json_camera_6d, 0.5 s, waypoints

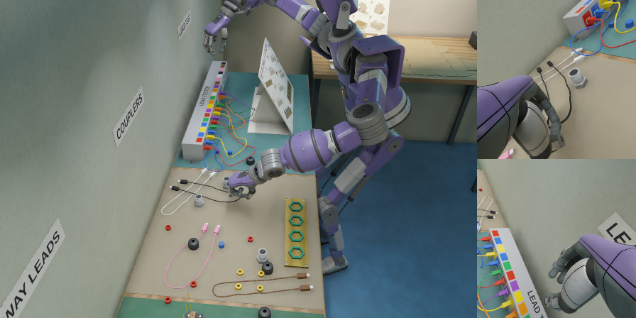R -88 -437 1647, -1 79 61, -86 30 -41, 23, tips 15 27 125, 24 66 125, 6 66 125, -10 40 66. L 7 131 1368, -2 79 62, 92 26 -30, 0, tips 18 -40 107, 19 -52 109, 6 -43 70, -10 -40 62. Base. Camera 966, -1 -80 -60
{"right": {"position": [-0.088, -0.437, 1.647], "rotation": [0.508, 0.527, -0.681, -0.861, 0.304, -0.407], "gripper": 0.023, "thumb": [0.015, 0.027, 0.125], "index": [0.024, 0.066, 0.125], "middle": [0.006, 0.066, 0.125], "ring": [-0.010, 0.040, 0.066]}, "left": {"position": [0.007, 0.131, 1.368], "rotation": [0.392, -0.560, 0.730, 0.920, 0.257, -0.296], "gripper": 0.000, "thumb": [0.018, -0.040, 0.107], "index": [0.019, -0.052, 0.109], "middle": [0.006, -0.043, 0.070], "ring": [-0.010, -0.040, 0.062]}, "base": [0.000, 0.000, 0.000]}

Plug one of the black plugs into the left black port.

{"right": {"position": [-0.088, -0.447, 1.640], "rotation": [0.567, 0.504, -0.651, -0.824, 0.339, -0.454], "gripper": 0.023, "thumb": [0.015, 0.027, 0.125], "index": [0.024, 0.065, 0.125], "middle": [0.006, 0.066, 0.125], "ring": [-0.010, 0.040, 0.066]}, "left": {"position": [-0.023, 0.053, 1.322], "rotation": [0.389, -0.559, 0.732, 0.921, 0.253, -0.297], "gripper": 0.000, "thumb": [0.018, -0.046, 0.104], "index": [0.020, -0.046, 0.105], "middle": [0.006, -0.043, 0.066], "ring": [-0.010, -0.041, 0.058]}, "base": [0.000, 0.000, 0.000]}
